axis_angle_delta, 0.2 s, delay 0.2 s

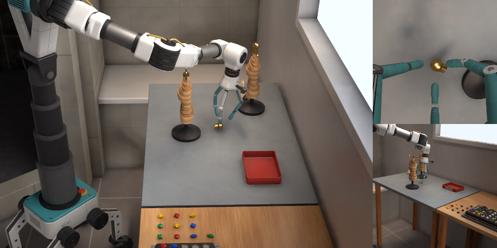R 491 -570 60, -11 9 -99, -78 61 14, 50, tips 0 -31 199, 27 15 199, -27 16 199. Base. Camera -1046 -1783 1285, 62 57 -54, 68 -73 0

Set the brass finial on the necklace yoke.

position: 0.0 0.0 -1.1; rotation: -0.06 -0.07 1.00 0.5; gripper: 5.0; thumb: 0.0 0.0 0.0; index: 0.1 0.1 0.0; middle: 0.0 0.0 0.0
base: 0.0 0.0 0.0
